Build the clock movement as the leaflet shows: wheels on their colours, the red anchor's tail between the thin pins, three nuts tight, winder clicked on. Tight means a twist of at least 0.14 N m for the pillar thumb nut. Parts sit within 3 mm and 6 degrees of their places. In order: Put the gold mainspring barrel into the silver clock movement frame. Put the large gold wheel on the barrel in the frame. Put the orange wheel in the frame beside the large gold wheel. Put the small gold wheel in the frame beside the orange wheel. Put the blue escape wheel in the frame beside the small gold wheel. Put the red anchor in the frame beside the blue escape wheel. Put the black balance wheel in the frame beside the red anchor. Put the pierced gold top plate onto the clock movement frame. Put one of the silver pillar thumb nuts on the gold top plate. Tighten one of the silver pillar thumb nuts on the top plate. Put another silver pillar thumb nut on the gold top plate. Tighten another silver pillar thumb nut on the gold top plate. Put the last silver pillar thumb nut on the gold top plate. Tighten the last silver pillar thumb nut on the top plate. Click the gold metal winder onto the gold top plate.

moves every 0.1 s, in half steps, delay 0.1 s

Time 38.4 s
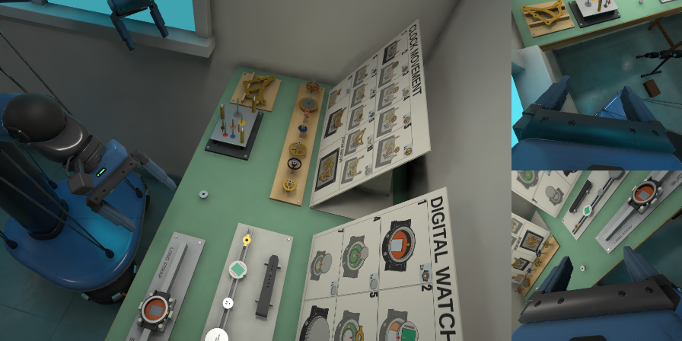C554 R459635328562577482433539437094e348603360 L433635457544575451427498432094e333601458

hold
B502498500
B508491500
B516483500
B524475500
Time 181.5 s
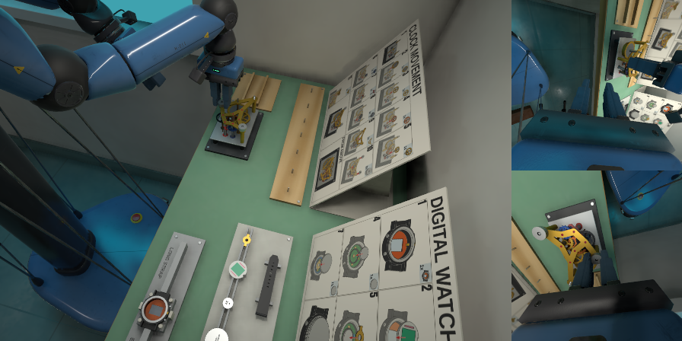C554 R486643408500600500418500558017e428583353 L447634413559579483573439469027e336575446

R497500500500610500500
R497500500500608500500
R497500500500608500500
R497500500500608500500
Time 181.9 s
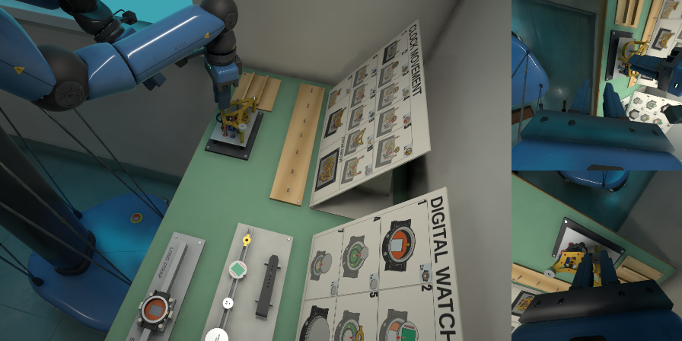C554 R486643408500600500487500599017e428583353 L447634413559579483573439469027e336575446

R496500502500608500500
R496500502500608500500
R496500502500608500500
R496500502500608500500
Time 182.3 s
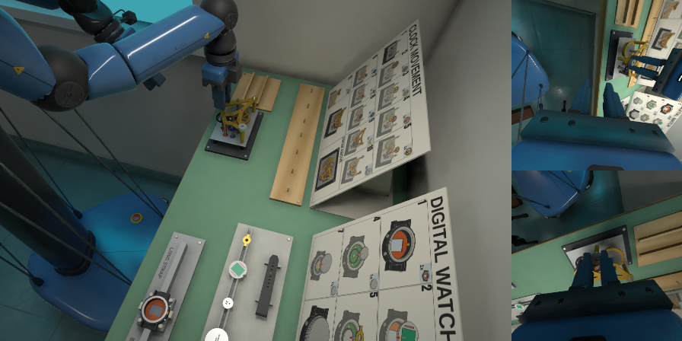C554 R486643408500600500564500577017e428583353 L447634413559579483573439469027e336575446

R498500503500608500500
R498500503500608500500
R498500503501608498500
R498500503501610498500
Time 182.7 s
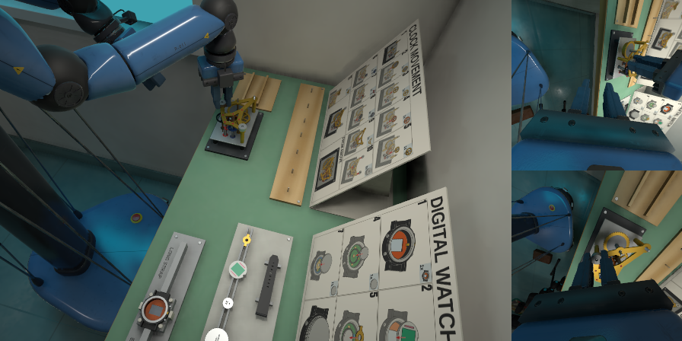C554 R486643408500600500600500505017e428583353 L447634413559579483573439469027e336575446

R498500503500602500510
R498500503500578500509
R498500503501548498500
R499500502500524500500
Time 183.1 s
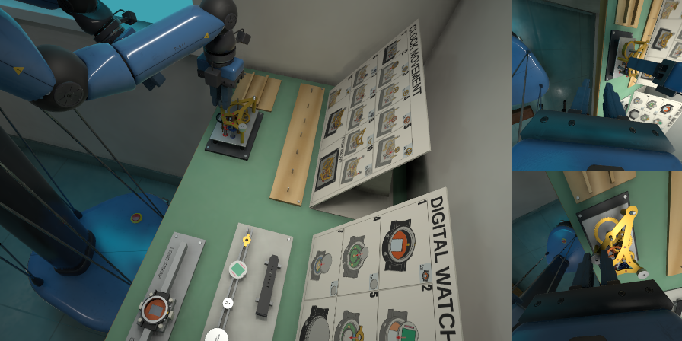C554 R486643408500600500587500451027e428583353 L447634413559579483573439469027e336575446

hold
hold
hold
hold
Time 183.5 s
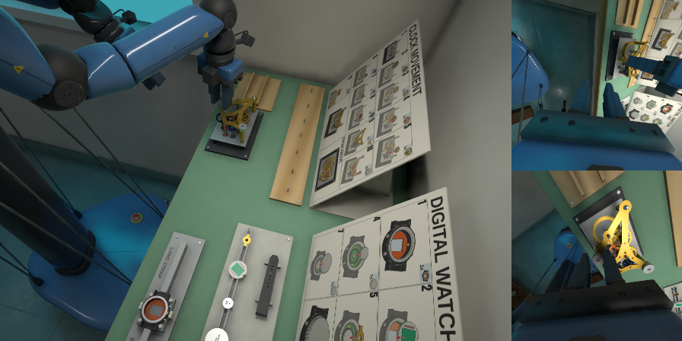C554 R486643408500600500584500445026e428583353 L447634413559579483573439469027e336575446

hold
hold
R500498500500454500500
R500498500500408500500
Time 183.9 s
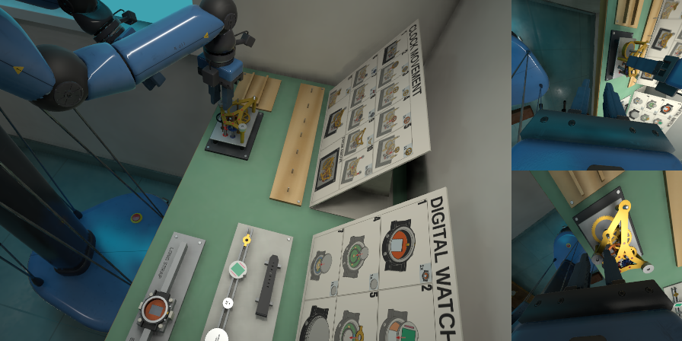C554 R486643408500600500590500457026e428583353 L447634413559579483573439469027e336575446

R500500500500394500500
R500500500500392500500
R500500500500392500500
R500500500502392501500
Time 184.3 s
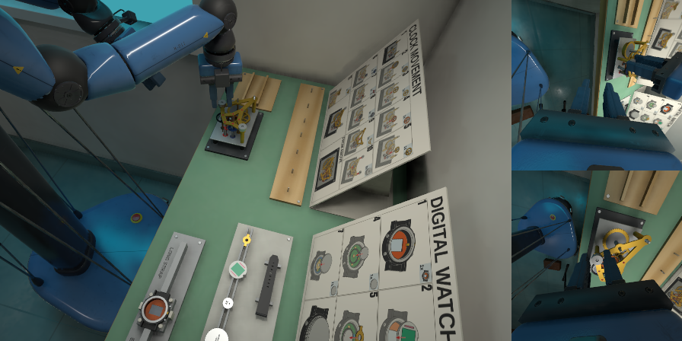C554 R486643408500600500593500537026e428583353 L447634413559579483573439469027e336575446

R500500500500392500500
R500500500500392500500
R500500500500390500500
R500498500500392500500
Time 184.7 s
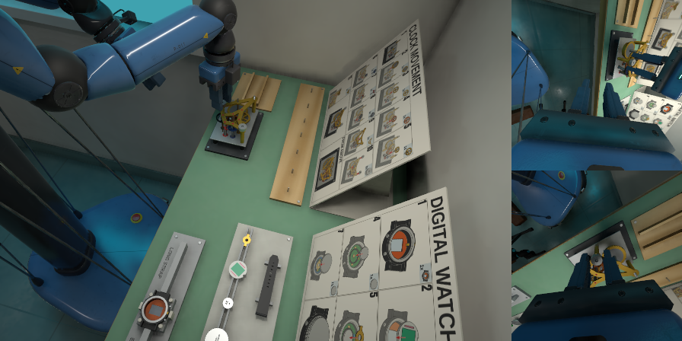C554 R486643408500600500526500597026e428583353 L447634413559579483573439469027e336575446

R500498500500392500500
R500500500500392500500
R500500500500392500500
R500500500500392500500
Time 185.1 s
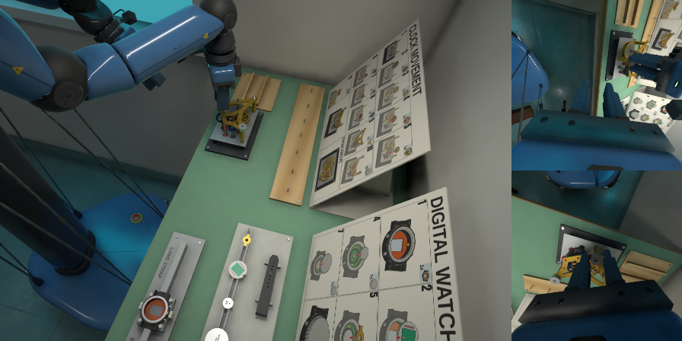C554 R486643408500600500447500585026e428583353 L447634413559579483573439469027e336575446

R500500500500392500500
R500500500500392500500
R498498499500392500500
R498498499498392499500
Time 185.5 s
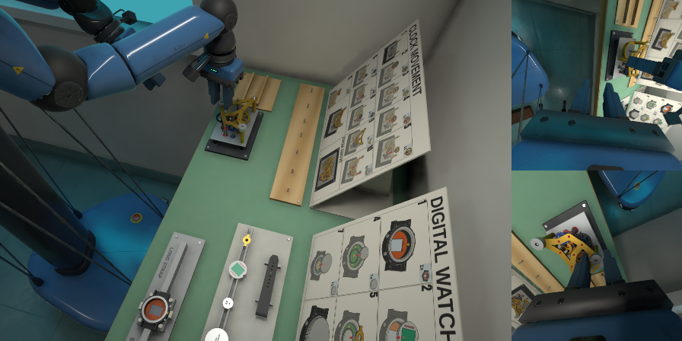C554 R486643408500600500404500528026e428583353 L447634413559579483573439469027e336575446

R500500500498392499500
R500500500500392500500
R500500500500392500500
R500500500500392500500
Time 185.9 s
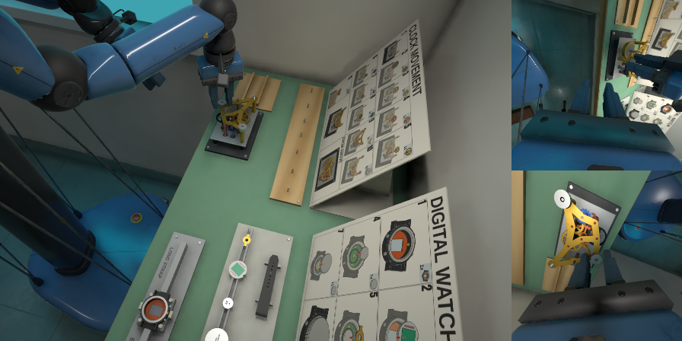C554 R486643408500600500414500449026e428583353 L447634413559579483573439469027e336575446

R500500500500392500500
R500498500500392500500
R500498500500392500500
R500500500500396500474
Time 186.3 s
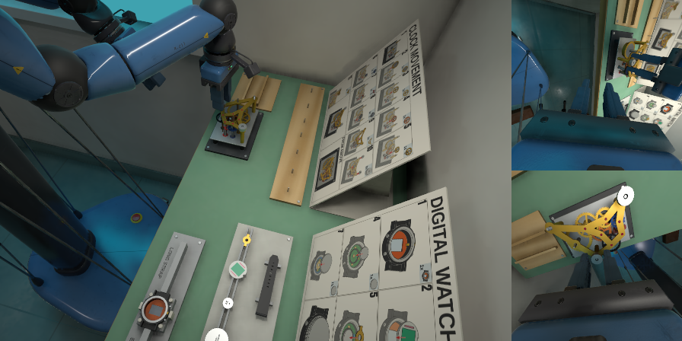C554 R486643408500600500489500401026e428583353 L447634413559579483573439469027e336575446

R500500500500422500500
R500500500500452500500
R500500500500476500500
hold
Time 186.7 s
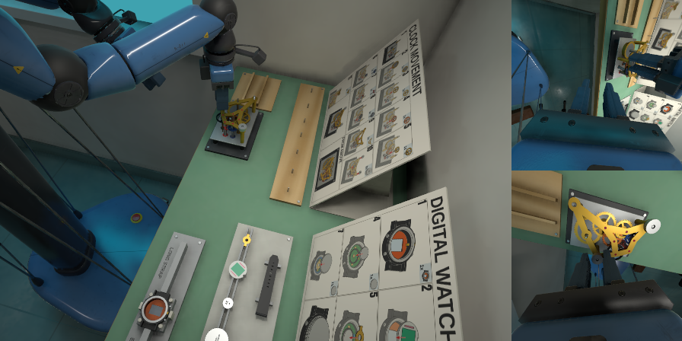C554 R486643408500600500521500402018e428583353 L447634413559579483573439469027e336575446

hold
hold
hold
hold
R499500502500546500500
